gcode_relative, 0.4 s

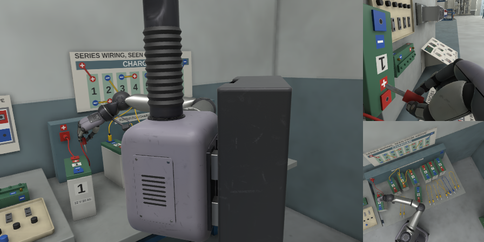R 505 -315 242, 58 -18 -79, 44 89 12, 4, tips 13 27 104, 13 50 105, 6 38 53, -8 37 47. Base. Camera -119 422 503, 31 -92 -22, -95 -31 -4

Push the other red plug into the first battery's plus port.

G91 G1 X30.7 Y-1.7 Z-24.6 A-5.3 B-6.5 C2.2 S0.0
M100 (thumb) 0.7 4.0 -2.1
M100 (index) 0.3 -3.5 -2.2
